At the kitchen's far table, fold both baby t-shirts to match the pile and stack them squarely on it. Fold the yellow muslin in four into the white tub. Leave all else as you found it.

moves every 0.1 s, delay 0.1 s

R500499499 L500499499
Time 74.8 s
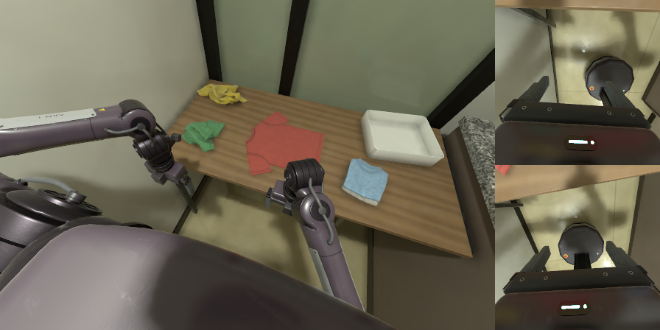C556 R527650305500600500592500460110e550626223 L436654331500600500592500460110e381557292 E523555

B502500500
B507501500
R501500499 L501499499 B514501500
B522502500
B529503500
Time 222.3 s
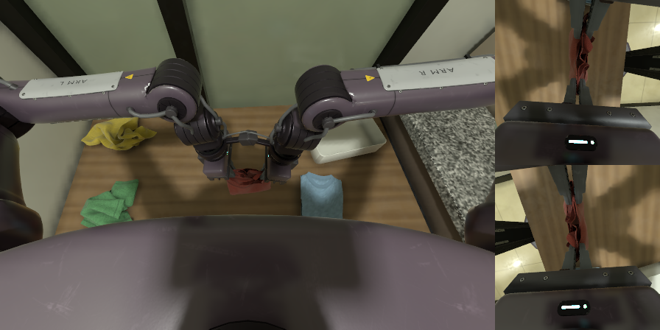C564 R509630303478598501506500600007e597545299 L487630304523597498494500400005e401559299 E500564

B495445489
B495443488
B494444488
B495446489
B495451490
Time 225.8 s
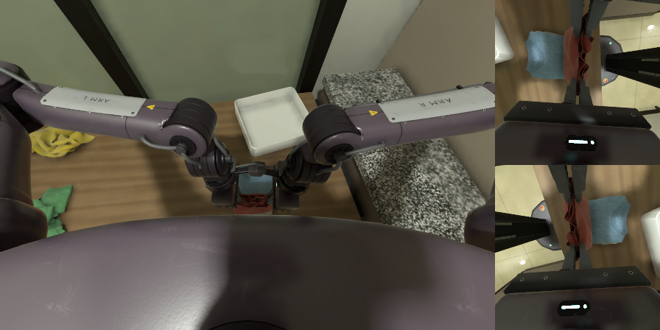C564 R513640288477597496505505600007e599553296 L490640289522597494495495400005e404559302 E500564

R500510506496500500500 L500509506496500500500
R500508508496500500500 L500508509496500500500
R500507510497500500500 L500507511497500500500
R501506512497500501500 L501506511498500500500
R501505511 L501505510498500500500
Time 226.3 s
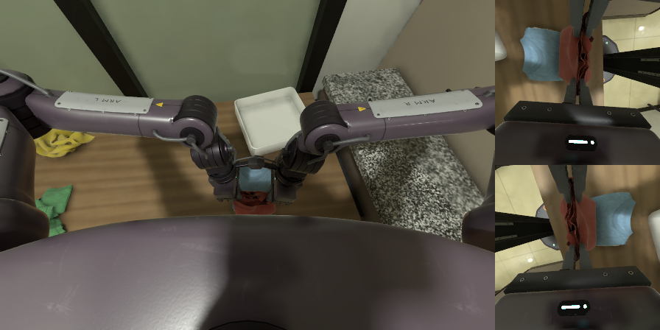C564 R513645293477597489505512599007e599555296 L490645294522597487495488401005e404562302 E500564

R501502506499500500500 L501502506
Re498496502 L500500501
hold
hold
R499500499
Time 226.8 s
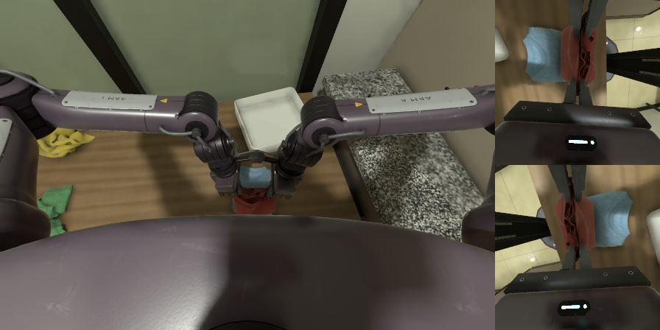C564 R513646295477596488505514599007e598554296 L491646296522596485495486401005e404562302 E500564

hold
R500500501 L500500501
R500501504499500500500 L500502505498500500500
R500503508498500500500 L500503508497500500500
R499505510497500500500 L499504510497500500500
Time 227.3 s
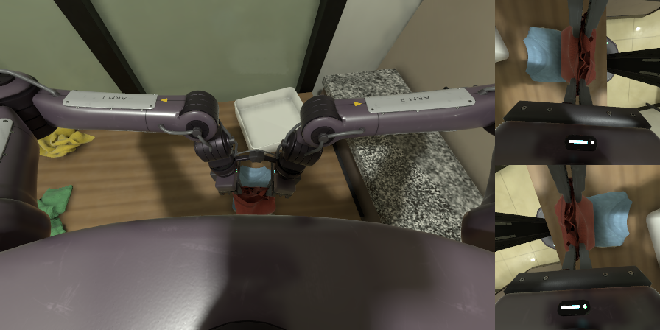C564 R513647296477596487505515599007e598554297 L491647297522596484495485401005e405562302 E500564

R499506511497500500500 L499506511497500500500
R500506512497501500500 L500507512497500500500
R500507513497501500500 L500507512497500501500
R500508513496500500500 L500508513497500501500
R500509513496500500500 L500509513496500500500
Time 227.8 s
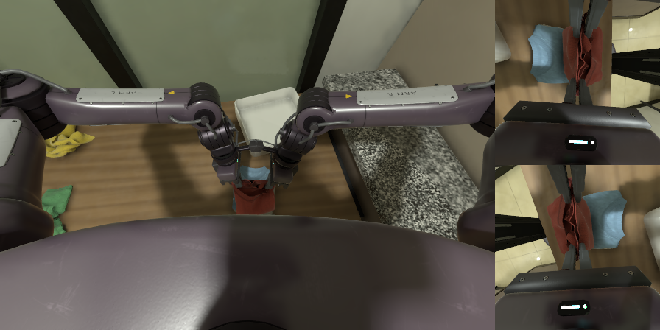C564 R513651304477595481506521598007e594557299 L491651305521595478495478403005e408564303 E500564

R500510513496500500500 L500510513496500500500
R500511512496500501500 L500511513496499500500
R501512512496500501500 L500512512496499500500
R501512512496500500500 L501512512496500500500
R501512511496500500500 L501512511496500500500
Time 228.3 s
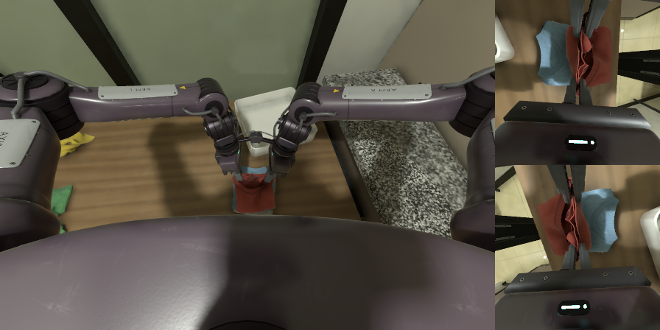C564 R513657311476593472505530595007e589560301 L491657312521593470495470405005e414566305 E500564

R501513510496500500500 L500513511496500500500
R501512510496500500500 L500513510496500501500
R500511509497500500500 L500511508496500501500
R500511508497500500500 L500510507497500500500
R500510506497500500500 L500510507498500500500
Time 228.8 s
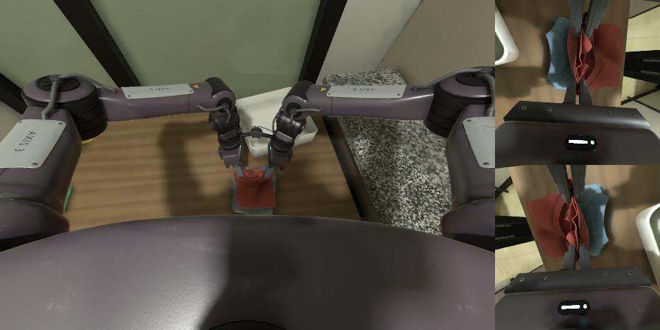C564 R513664317476591465505537593007e582564304 L491664318520590462495462407005e422569307 E500564

R500509505498500500500 L500509506498500500500
R501507504498500500500 L500507504498500500500
R500503502
hold
hold
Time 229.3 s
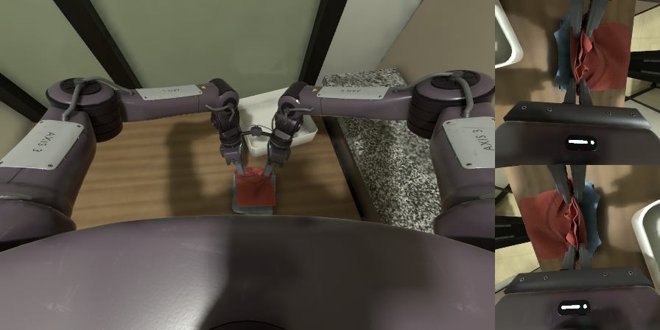C564 R514668320475589462505541591007e579565305 L491668321520589459495459409005e426571307 E500564

hold
R500500499
hold
hold
hold
hold
hold
L499500499
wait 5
L500499499
hold
hold
hold
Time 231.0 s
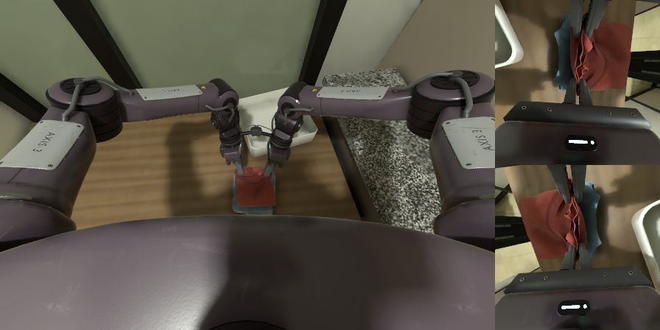C564 R514668320475589462505540591007e579565305 L491668321520589460495460409005e426571307 E500564

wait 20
R501501499 L500501498499500500500
R502503498 L501503498
R503504497e497499501 L502503498e507499502
R502503497 L502502498
R501502498 L501501498
hold
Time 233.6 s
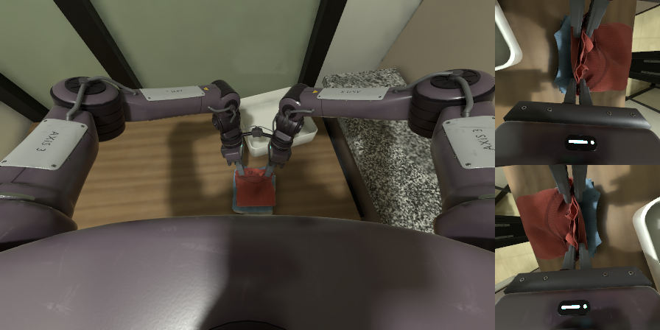C564 R514669320475589462505540591007e579565305 L492669321520589459495459409005e428571308 E500564

R501501498
hold
hold
R500499499
hold
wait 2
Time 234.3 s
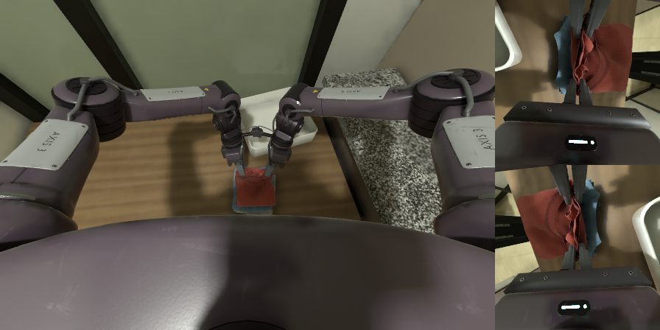C564 R514669320475589462505541591007e579565305 L492670321520589459495459409005e428571308 E500564

R500499499
hold
hold
hold
R500500499500500500515 L499500498500500500517
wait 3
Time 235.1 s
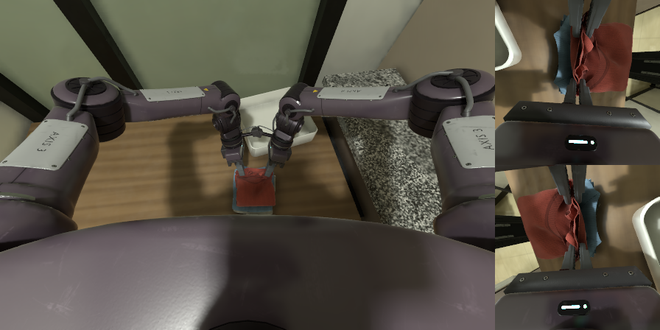C564 R514669320475589462505541591015e579565305 L492670321521589459495459409005e428571308 E500564

hold
L500499499
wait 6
R500499498
hold
hold
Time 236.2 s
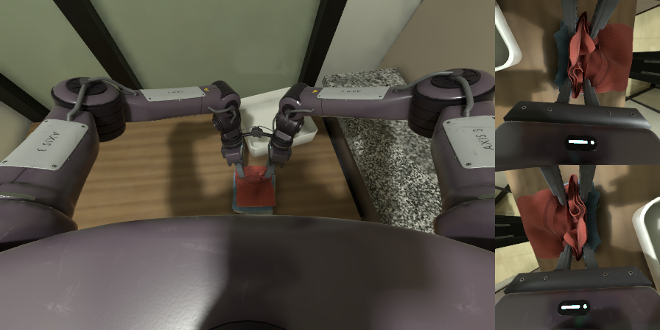C564 R514669320475589462505541591022e579565305 L492670321520589459495459409022e428571308 E500564

R499499499
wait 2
R501500503501500500500 L500499503501500500500
R502501509502500500500 L500498510503500500500
R502501513504500500500 L500497514505500500500
R502499513505500499500 L501495514505500500500
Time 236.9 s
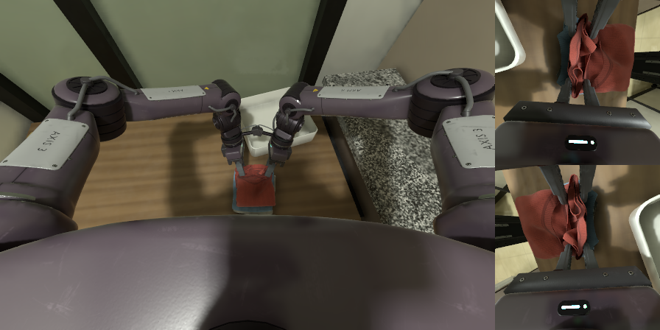C564 R515669322475590463505539592022e578565305 L492669323520590460495460408022e429570308 E500564

R501496510505500499500 L500493511506500500500
R500494505506500500500 L500492505507500500500
R500492501507500500500 L500491501506500499500
R500490501507500499500 L500489501506500499500
R500488501507500499500 L499488501507500500500
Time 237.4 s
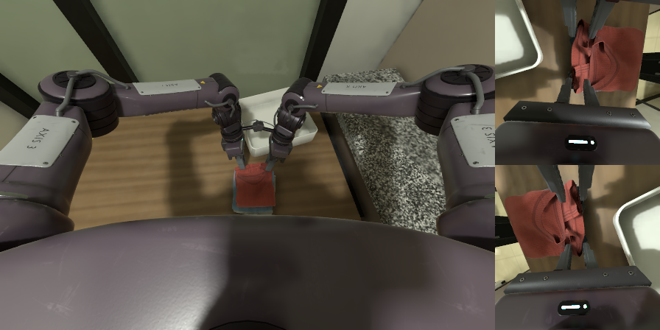C564 R515666327476594474505528596022e582562304 L493666328521594472495472404022e424567308 E500564

R500487501506500500500 L499487501507500500500
R499486500505500500500 L500487500505500500500
R499487500505500500500 L500488500504500500500
R500491499503500500500 L500492500503500499500
L500496499
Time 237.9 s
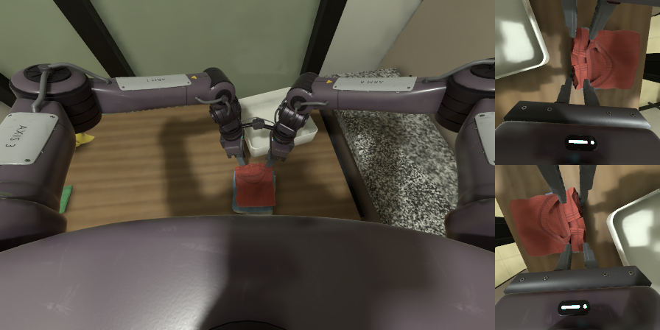C564 R515660327477596483505518598022e587558303 L493660329521596481495482402022e419564307 E500564

hold
hold
R500500499501500500518 L499500498501500500518
R499500495 L498500494
R498499491502499500500 L497501491502499500500
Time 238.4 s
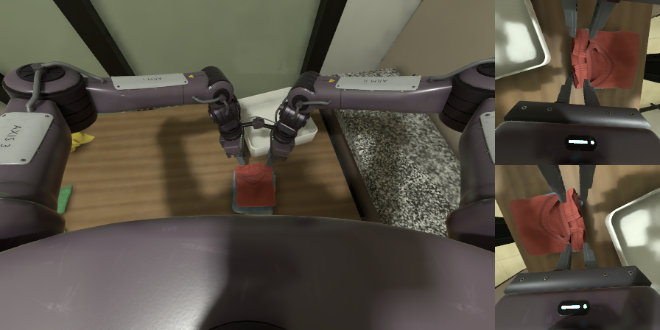C564 R515660327477596485505517598022e588558302 L493659329522596483495483402022e417564306 E500564

R498500490504499500500 L498501489504499500500
R498501490504499500500 L497502488504499500500
R499502490504498500500 L497503488504498500500
R499503491504498500500 L497504489504498500500
R499504492505499500500e500500500 L498505490504499500500
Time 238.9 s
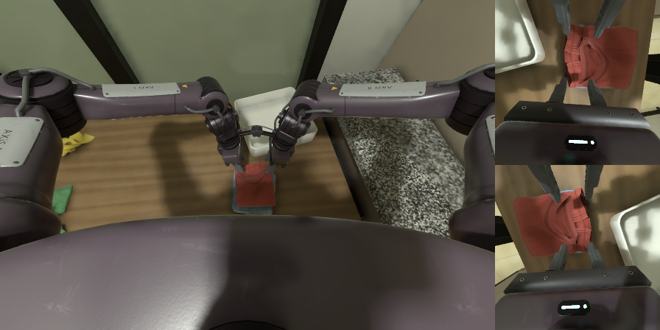C564 R515660323477597491503510599040e590559301 L491660323522597490498490401040e412565304 E500564

R499505494505499500500 L498506493504498500500
R499507496 L498509495503499500500
R499511496 L499511495
R499513497 L500513496e504503501
R500514498 L500514498
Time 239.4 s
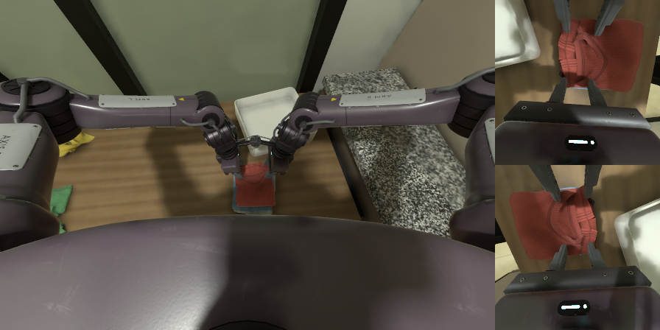C564 R514664321477597495501505600040e590560301 L491665321522597495499495400040e410568303 E500564

R500513499 L500512499
R500511499 L499511498
R500509499 L499509499
R500509498 L499508499
R500508498500500499500 L499507499500500500497
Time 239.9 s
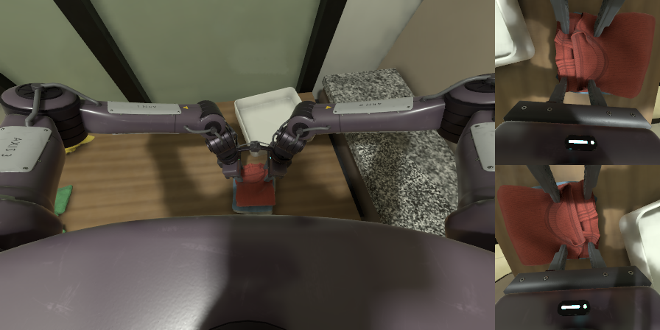C564 R514671321477597495501505600040e589564301 L491671321523597495499495400040e412570304 E500564

L499507499500500501509
R500508498
R500508497
L499507496499500500500
hold
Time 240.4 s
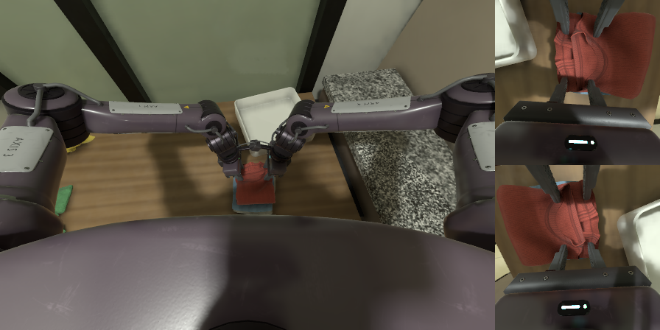C564 R514671322477597495501505600039e588564302 L491671322522597496499496400039e412570304 E500564

hold
hold
hold
hold
L499506496
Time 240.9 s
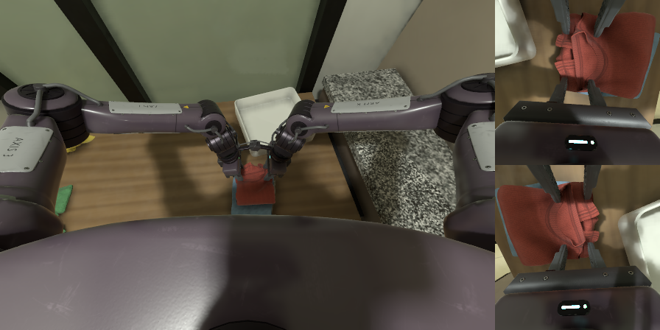C564 R514671322477597495501506600039e588564302 L491671322522597495499495400039e412570304 E500564

R501506495 L499505495
R501504494 L499504495
R501503495 L499503496
R501503495 L498502496
hold
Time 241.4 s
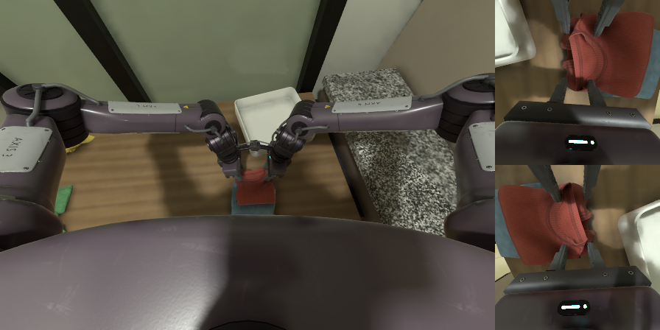C564 R514670321478597495501506600039e589563301 L491671321522597495499495400039e412570303 E500564

L499503496
R501502496
L499502497
hold
R500503497
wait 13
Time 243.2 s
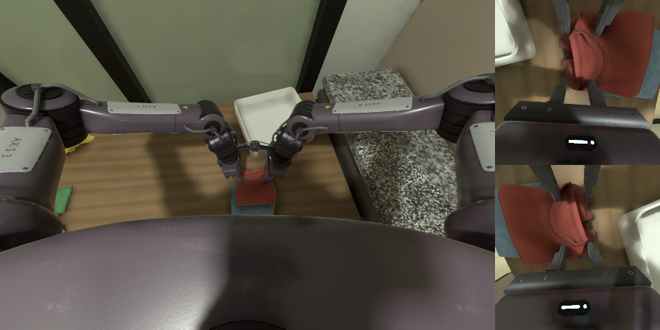C564 R514670321477597495501505600039e589563301 L490671321523597495499495400039e412570303 E500564

hold
hold
hold
hold
L499502497
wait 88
R501503497501500500494 L499502497500500500494
R501502496501500500488 L499502496500500500488
R501502495 L499502495
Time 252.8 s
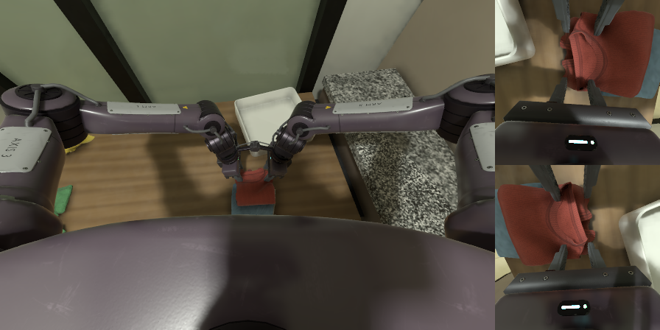C564 R514670320477597495501505600036e589563301 L490671320523597495499495400039e411570303 E500564

R500503495500500499486 L499502495500500501483
R500502496 L499502496
R500502496500500500494 L499502497501500500493
R500502496 L499502497
R500502496500500500494 L499502497500500500495
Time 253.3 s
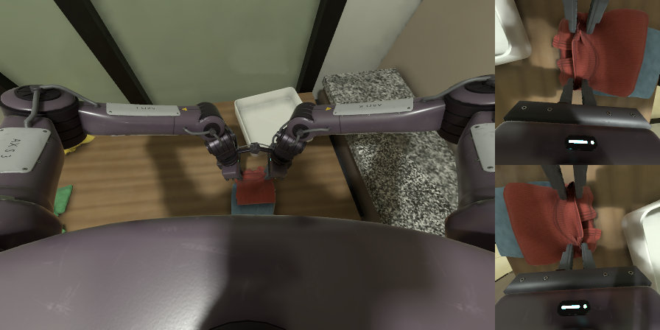C564 R514671319478597495501505600016e589564301 L490671319523597495499495400015e411570303 E500564

R499502495
R499502495500500500497 L500502497501500501496
R500502495 L500502496
R500501495500500500495 L500501496500500500500
R499501495 L499502495
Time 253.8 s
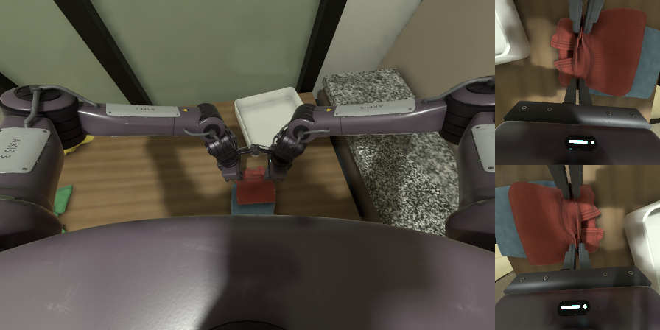C564 R514670318478597495501505600003e590564300 L490671318522597495499495400005e411570303 E500564

R499502495 L499502495500500500495
hold
L500502496
hold
hold
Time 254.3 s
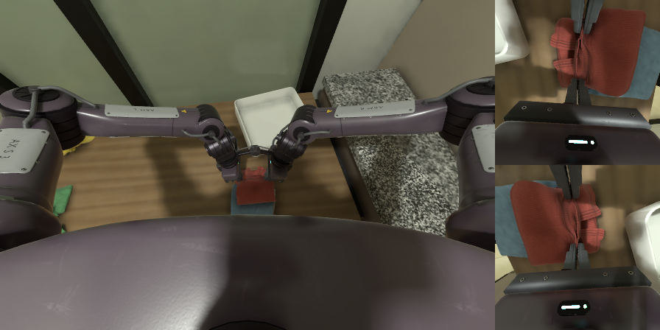C564 R514671317478597496501505600003e590564300 L490671317522597495499495400002e410570302 E500564

hold
R500496496500500500500 L500496496
R500490495501500500500 L500491496501501500500
R499487496502500500500 L500487496502501500500
R499485496502500500500 L499485496502501500500
R500484496503501500500 L499484496502501500500
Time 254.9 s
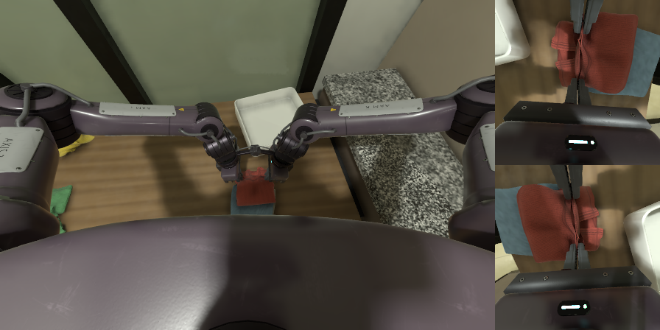C564 R514666316478597498501503600003e592562299 L490666316522597497498497400002e408568302 E500564

R500483495 L500483495503501500500
R500483493502500500500 L500483493503500500500
R500483491503500500500 L499483491502500500500
R500483489503500500500e505490498 L500483489502500500500
R499484487502500500500 L500483487503500500500
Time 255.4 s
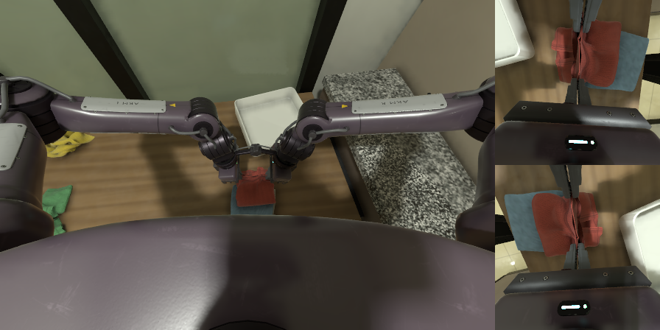C564 R514657313477597503502498600003e596558298 L490658313522597501497502400002e406565302 E500564

R499484486502500500500 L499484486503500500500e496491500
R499484486503500500500 L499485486503500500500
R500485486503500500500 L500485486503500500500
R500486486503500500500 L500486486503500500500
R500487486503500500500 L500487486502500500500
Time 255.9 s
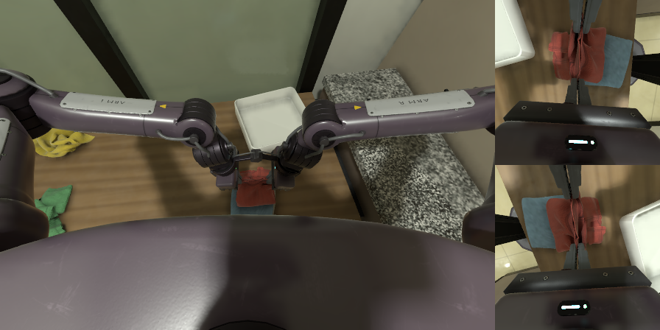C564 R514649306477597507502493600003e598554296 L490649306522597507498507400002e404561301 E500564

R499488487503500500500 L499488486502500500500
R499490487502500499500 L499489487503500500500
R500491488502500499500 L500490488503500500500
R499491489503500500500 L500492489502501500500
R500493490 L500493490502501500500
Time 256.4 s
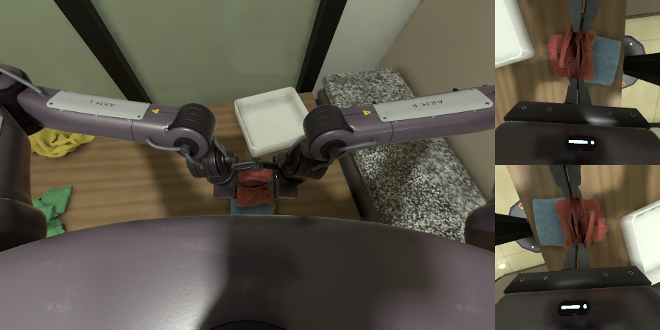C564 R514643299478597512502488599003e599552296 L490643299523597511498512401002e403559302 E500564

R500496493
L500499497
hold
hold
hold
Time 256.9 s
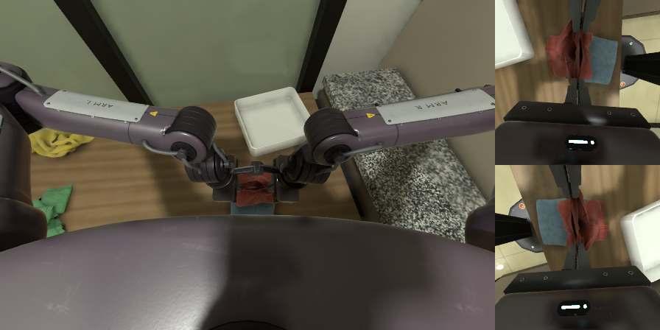C564 R514641297478597513502487599003e599552296 L490642297523597512497513401002e404558302 E500564

R499499499501500500500
hold
hold
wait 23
B496500500
B484501500
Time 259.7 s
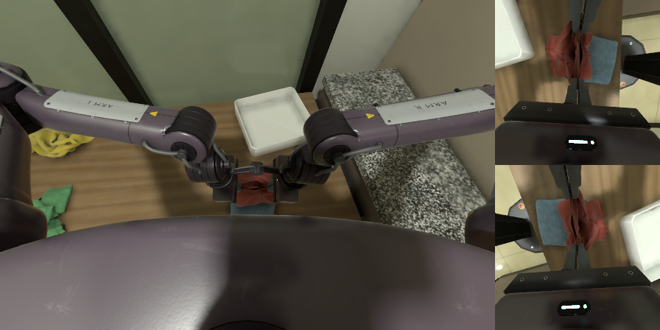C564 R514641297478597514502486599003e599552296 L490642297523597512497513401002e404558302 E500564

B467503500
B455504500
R499497492 B450504500
L499498496 B454503500
B466502500
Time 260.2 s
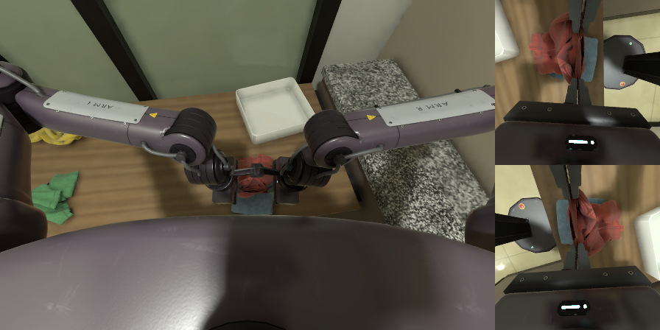C564 R514641297478596514502486599003e599552294 L490641297523597513497514401002e404558301 E500564

L501502507500499500500 B483501500
hold
L500502505499500500500
hold
hold
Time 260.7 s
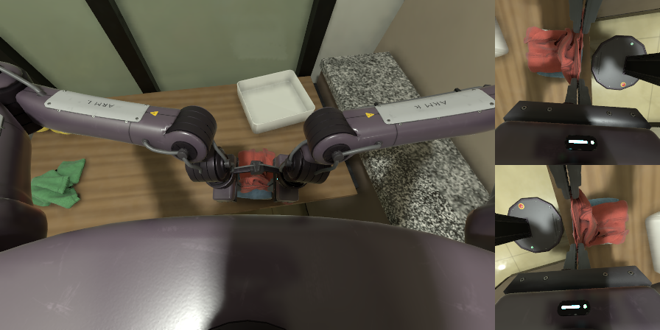C564 R514642298478597514502487599003e599552296 L490642298523597512497513401002e403558302 E500564

hold
hold
hold
hold
hold
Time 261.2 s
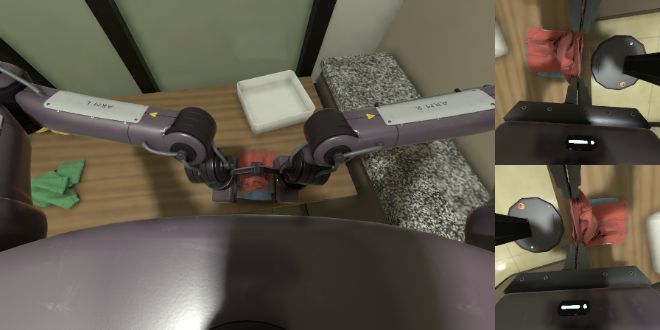C564 R514641297478596514502486599003e599552297 L490642297523597513497514401002e404558303 E500564

hold
hold
hold
hold
hold
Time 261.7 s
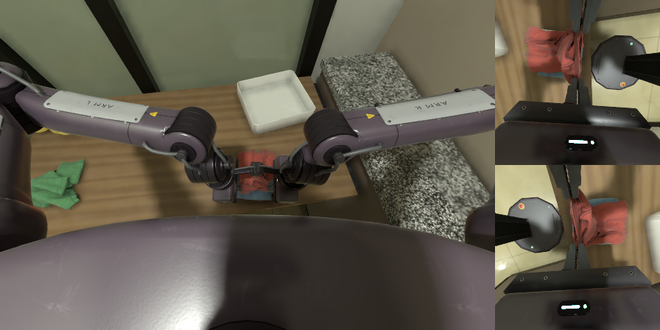C564 R514641297478596514502486599003e599552296 L490642297523597513497513401002e404558302 E500564

hold
hold
hold
hold
hold
